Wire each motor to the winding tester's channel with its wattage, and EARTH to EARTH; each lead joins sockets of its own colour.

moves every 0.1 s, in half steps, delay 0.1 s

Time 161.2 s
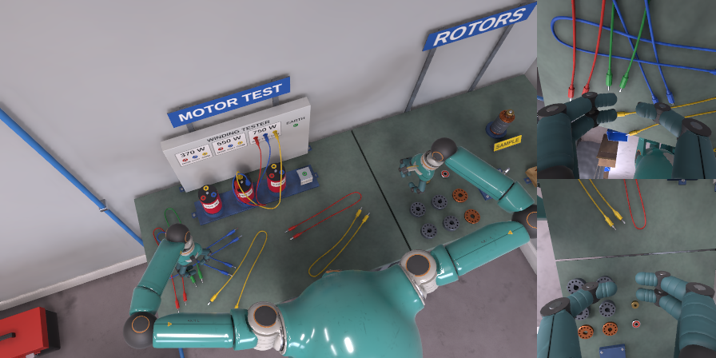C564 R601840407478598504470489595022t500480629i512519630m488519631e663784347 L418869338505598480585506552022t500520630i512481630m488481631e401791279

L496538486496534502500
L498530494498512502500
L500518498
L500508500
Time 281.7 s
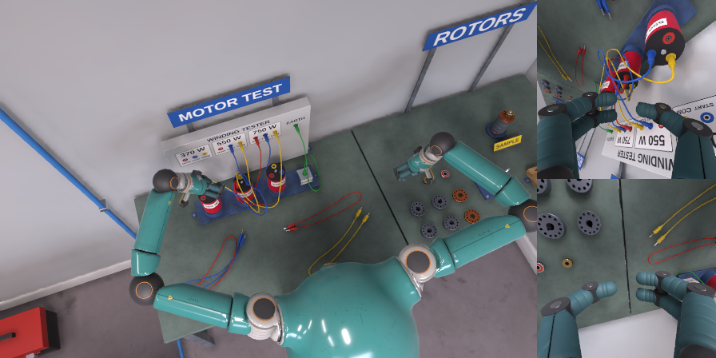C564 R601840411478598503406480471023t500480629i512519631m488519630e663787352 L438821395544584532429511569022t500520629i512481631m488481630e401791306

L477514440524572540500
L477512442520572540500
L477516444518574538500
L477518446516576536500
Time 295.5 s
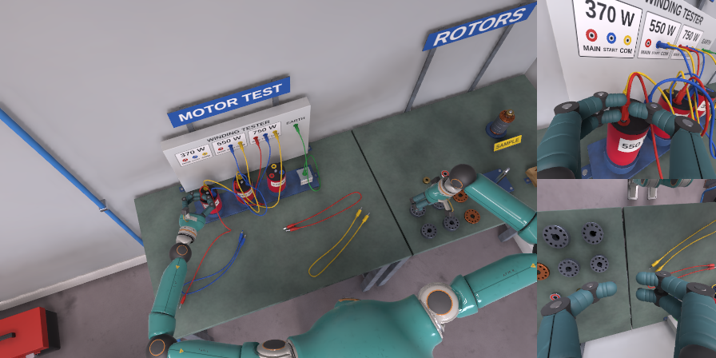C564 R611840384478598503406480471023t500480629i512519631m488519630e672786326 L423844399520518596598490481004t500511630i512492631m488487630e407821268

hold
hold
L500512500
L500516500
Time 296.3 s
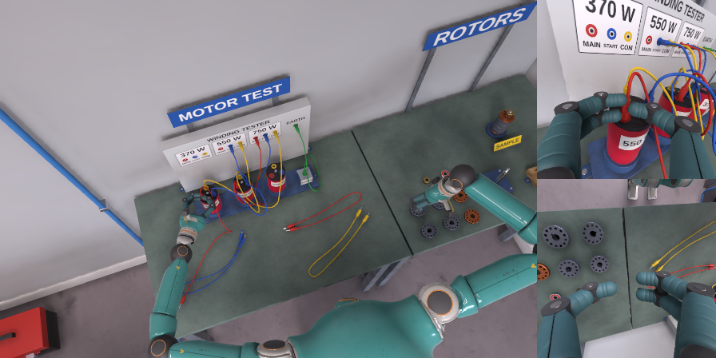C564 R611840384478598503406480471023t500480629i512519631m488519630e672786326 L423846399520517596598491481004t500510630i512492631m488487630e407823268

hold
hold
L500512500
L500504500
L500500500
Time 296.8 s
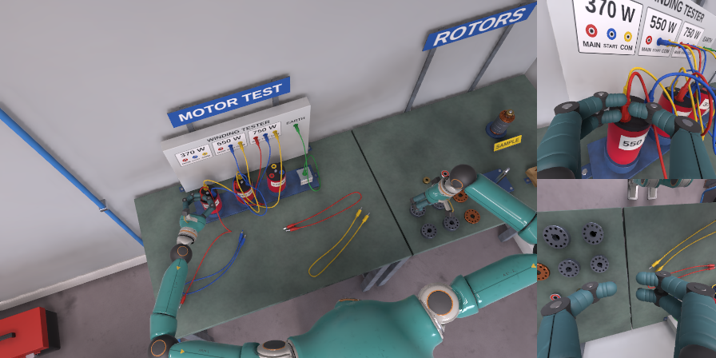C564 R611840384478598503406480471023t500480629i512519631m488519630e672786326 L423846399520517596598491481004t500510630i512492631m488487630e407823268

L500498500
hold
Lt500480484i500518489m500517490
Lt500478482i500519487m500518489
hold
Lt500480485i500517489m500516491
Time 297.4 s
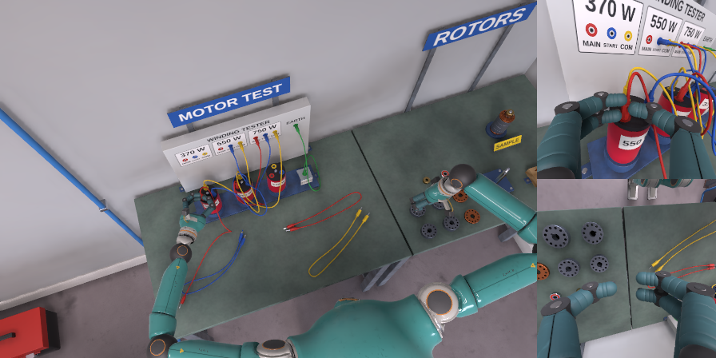C564 R611840384478598503406480471023t500480629i512519631m488519630e672786326 L423846399521518596598490481004t500510630i512492631m488487631e407822268

Lt500482487i500515491m500514492
Lt500482486i500516490m500515492
Lt500487490i500510493m500511494
L500500500t500498496i500500497m500503498
L500498498t500506499i500493499m500498500
L500494492t500507500i500492500m500497500
L498490482t500507501i500492501m500496501
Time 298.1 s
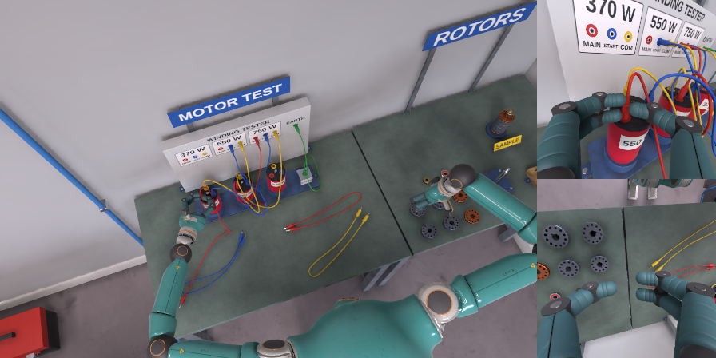C564 R611840384478598503406480471023t500480629i512519631m488519630e672786326 L423845398520518596598490481009t500513629i512489630m488486630e407822268

L494486472m500497500
L492476464t500503500i500496500m500496500
L490466456498500502500
L491458444490500506500m500498500
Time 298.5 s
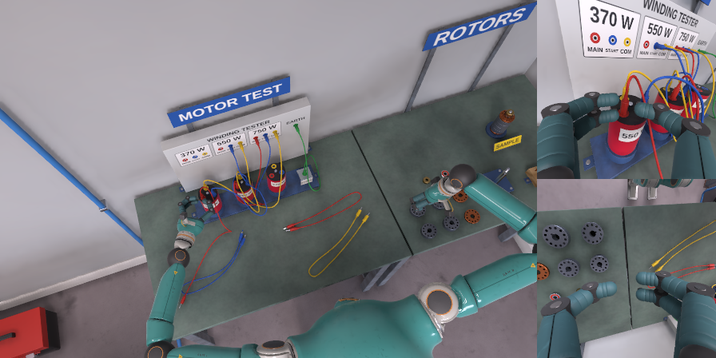C564 R611840384478598503406480471023t500480629i512519631m488519630e672786326 L422842393520518596598490481019t500519630i512483631m488483631e407819262

L493456436482500510500
L497468450484500508500
L500486472490500504500
L498496482494500502500
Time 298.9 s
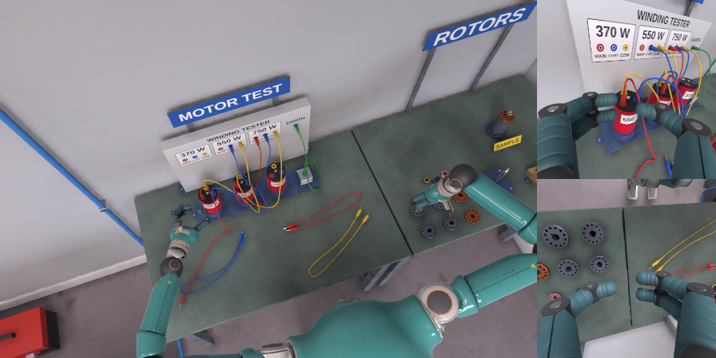C564 R611840384478598503406480471023t500480629i512519631m488519630e672786326 L420834381519528594598494483022t500520630i512481631m488481631e408800253

L496494484494500504500
L502494484494502504500
L510494486494504502500e504490490
L504498484494502502500e502504484
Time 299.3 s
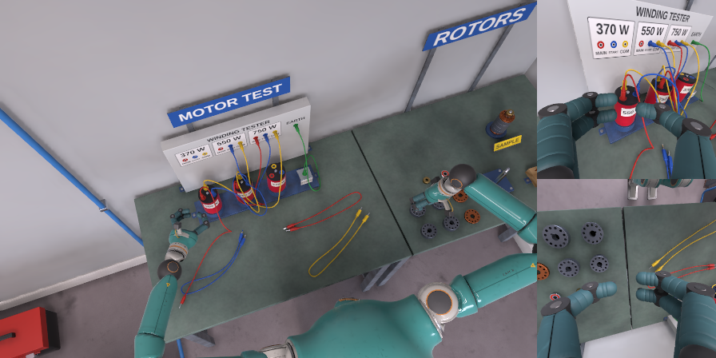C564 R611840384478598503406480471023t500480629i512519631m488519630e672786326 L419833377518533593598495483022t500520630i512481631m488481631e410793251

L494496482494498504500e500512480
L494494482494498504500e502506480
L496490482494498502500
L498494484494500502500
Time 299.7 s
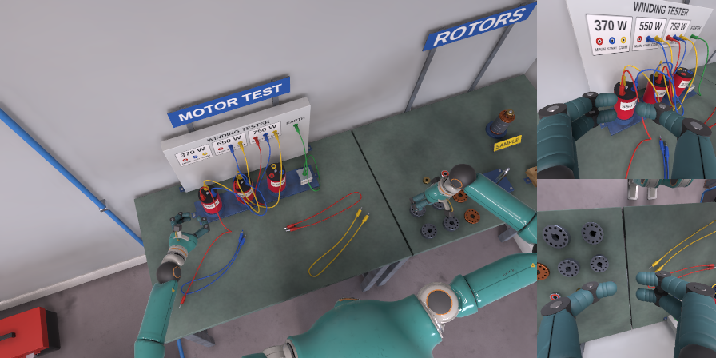C564 R611840384479598503406480471023t500480629i512519631m488519630e672786326 L419832373517537591598497483022t500520630i512481631m488481631e410794247

L498492484494500504500
L498490466488500506500
L495482432474500512500
L489480402464500520500
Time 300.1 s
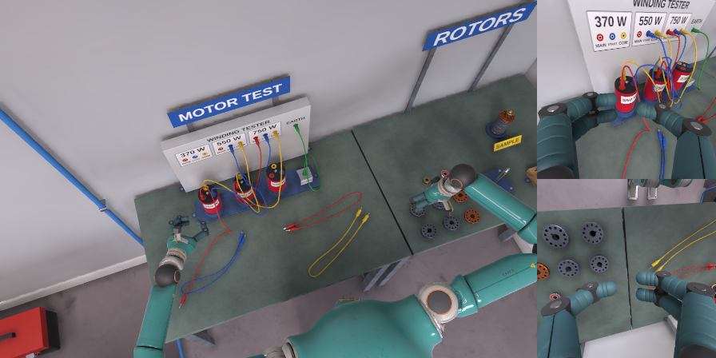C564 R611840384478598503406480471023t500480629i512519631m488519630e672787326 L419830368516544588599498483022t500520630i512481631m488481631e410796242

L487486390458500522500
L489498390454502522500
L491512392452504522500
L493524394452504520500
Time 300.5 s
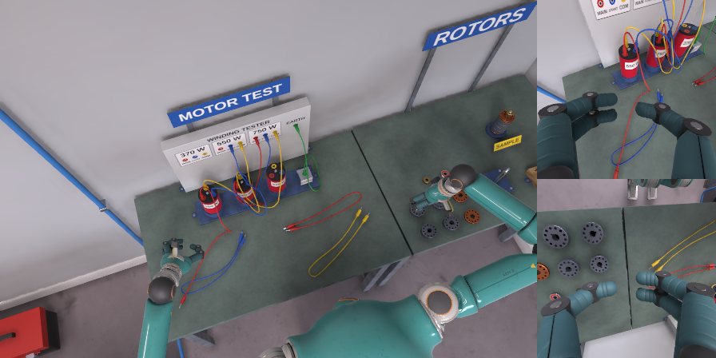C564 R611840384478598503406480471023t500480629i512519631m488519630e672787326 L416828345507569572598508482022t500520630i512481631m488481631e412804231

L493536398450506517500
L495550404450508517500e506488488
L495562412450508515500
L495570416450508515500
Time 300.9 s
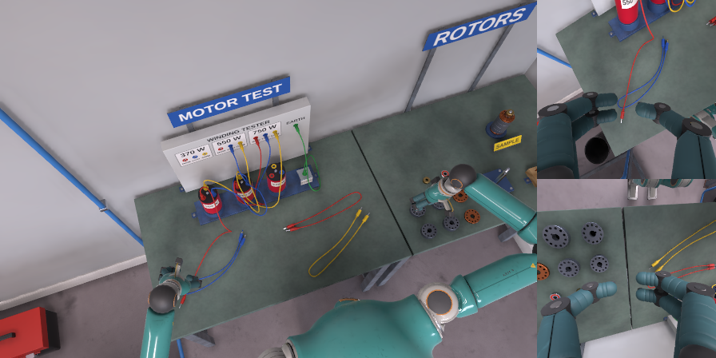C564 R611840384478598503406480471023t500480629i512519631m488519630e672787326 L414836322498590543596514475022t500520630i512481631m488481631e413804226

L495576418452506514500
L495578420454506512500
L493580422458506510500
L495580430462506510500
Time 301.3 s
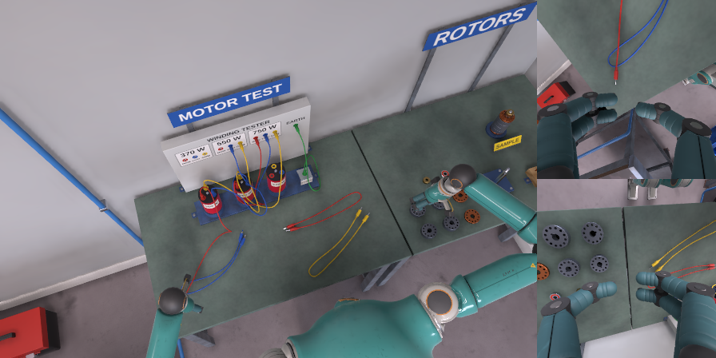C564 R611840384478598503406480471023t500480629i512519631m488519630e672787326 L413852303489599509593513466022t500520630i512481631m488481631e414802224

L497578448468504508500e498480512
L498568468478502504500e496478520
L498550486490502502500
L498532496
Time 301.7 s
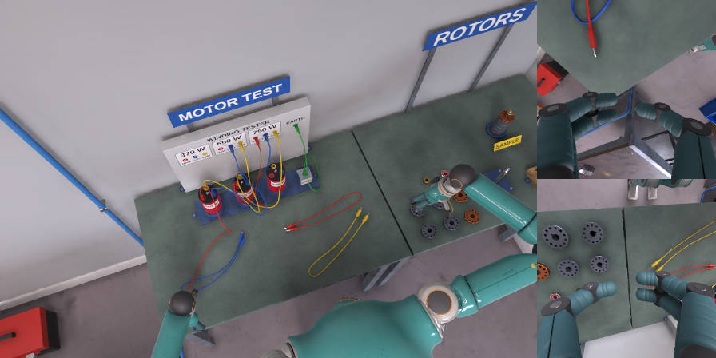C564 R611840384478598503406480471023t500480629i512519631m488519630e672787326 L412869291484598486591509460022t500520630i512481631m488481631e414799226

L500516498500500500500
hold
hold
L500498502
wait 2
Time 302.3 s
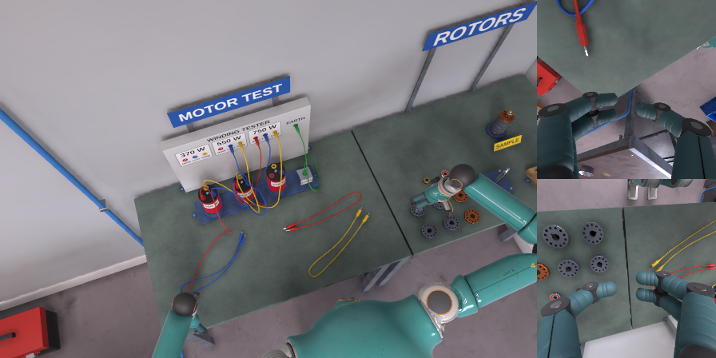C564 R611840384479598503406480471023t500480629i512519631m488519630e672786326 L412873290484597485591509460022t500520630i512481631m488481631e414799227

L500500502
hold
hold
B501500500
B507500500
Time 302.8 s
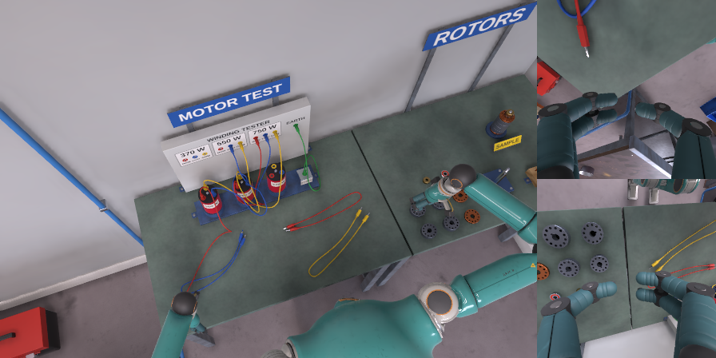C564 R611840384478598503406480471023t500480629i512519631m488519630e672786326 L412873290484597485591509460022t500520630i512481631m488481631e413799227

B521501500
B537502500
B547502500
B550502500
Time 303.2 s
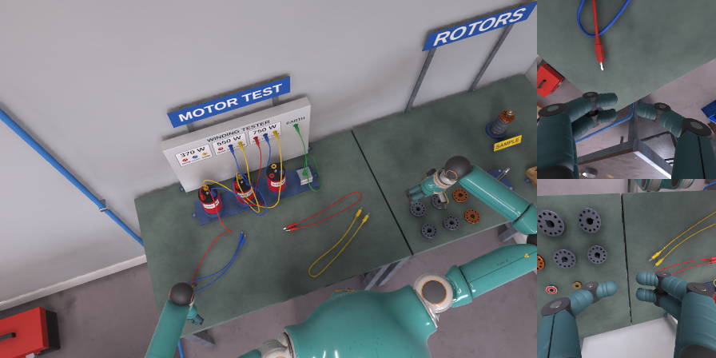C564 R606840397478598503406480471023t500480629i512519631m488519630e668786338 L407873303484597485591509460022t500520630i512481631m488481631e409799240

B544502500
B532501500
B515500500
hold
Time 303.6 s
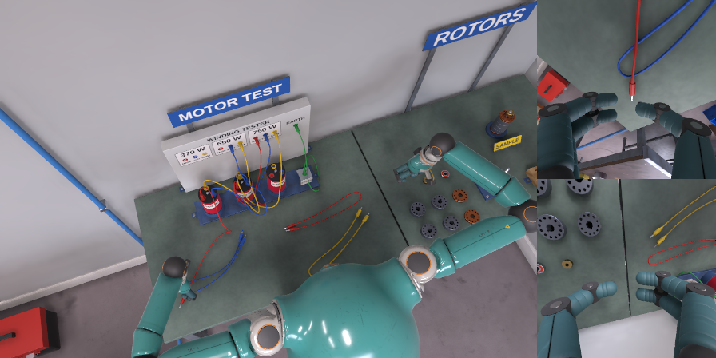C564 R601840411479598503406480471023t500480629i512519631m488519630e663786351 L402873318484597484591509460022t500520630i512481631m488481631e404799253

L502496494
hold
hold
hold
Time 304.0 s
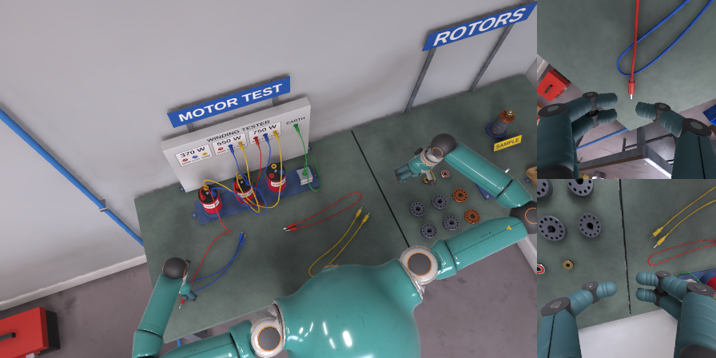C564 R602840410478598503406480471023t500480629i512519631m488519630e663786352 L402873316484597485591509460022t500520630i512481631m488481631e404799253

hold
hold
L500494500
L500486500
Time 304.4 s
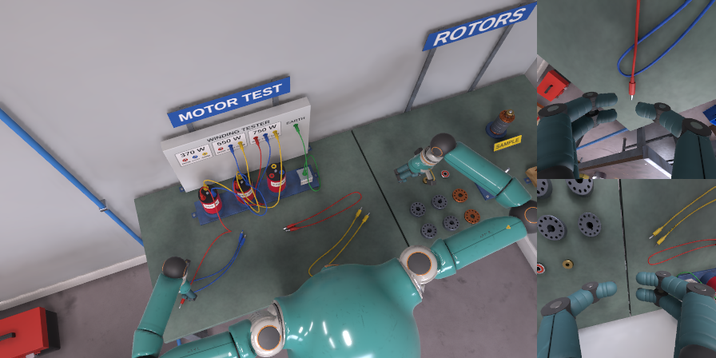C564 R601840410478598503406480471023t500480629i512519631m488519630e663786352 L402873316484597485591509460022t500520630i512481631m488481631e404799253

L500476500
L500470500
L500468500
L500470500
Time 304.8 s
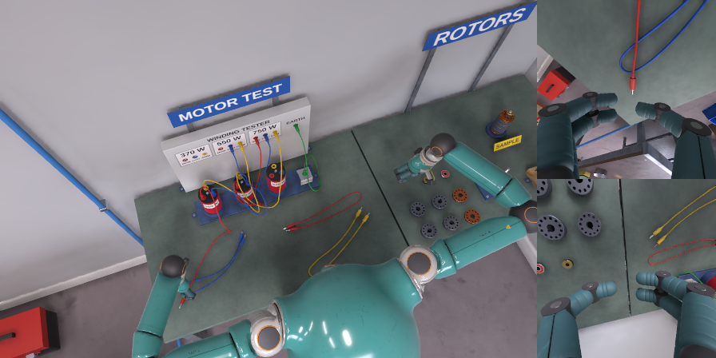C564 R601840410478598503406480471023t500480629i512519631m488519630e663786352 L402866317484597485591509460022t500520630i512481631m488481631e404799252

L500478500
L500486500
hold
L500498500
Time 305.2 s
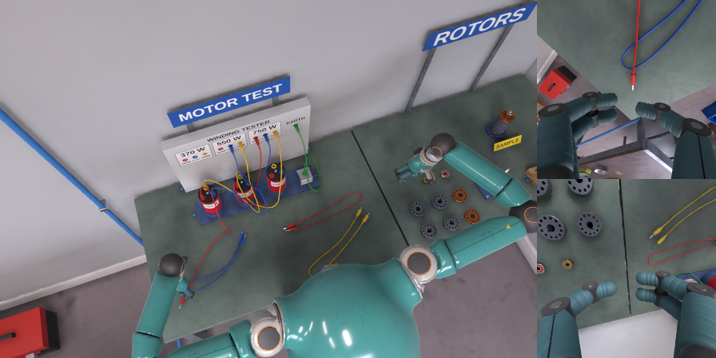C564 R601840410478598503406480471023t500480629i512519631m488519630e663786352 L402863317484597485591509460022t500520630i512481631m488481631e404800252

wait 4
L500502498
L500502496
hold
hold
